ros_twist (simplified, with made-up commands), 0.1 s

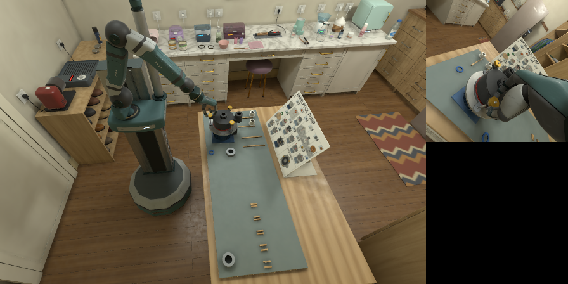R 105 467 1072, 12 1 -99, -4 100 0, 13, tips 15 27 124, 15 67 125, 7 44 74. Base. Camera 985 396 1921, -62 6 -78, 10 99 0

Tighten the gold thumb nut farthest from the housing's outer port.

twist: {linear: {x: 0.000, y: 0.000, z: 0.000}, angular: {x: 0.00, y: 0.00, z: 0.00}}
gripper: {position: 0.012}
thumb: {thumb_x: 0.000, thumb_y: -0.045, thumb_z: 0.001}
index: {index_x: 0.001, index_y: -0.015, index_z: 0.000}
middle: {middle_x: 0.000, middle_y: 0.000, middle_z: 0.000}
cmd_vel: {linear: {x: 0.000, y: 0.000}, angular: {z: 0.00}}
